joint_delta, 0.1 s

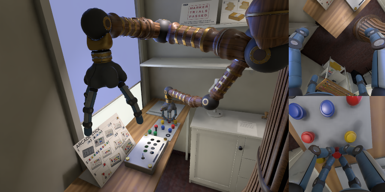R joints -20 24 53 75 -18 -90 31, 649 -404 897, 0 0 -100, 47 -88 0, 23, tips 0 -21 180, 22 0 179, 0 22 180, -22 0 179. L joints -27 98 80 118 -102 -95 -2, 526 486 1450, 0 0 -100, 0 -100 0, 195, tips 0 110 179, 110 0 179, 0 -110 179, -110 0 179. Torso joints 643. Base. Camera 173 873 1722, 45 -80 -39, -88 -46 -7

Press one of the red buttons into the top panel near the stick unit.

R500500500499500501500483t500505497i490500496m500492495r510500496 B500500500
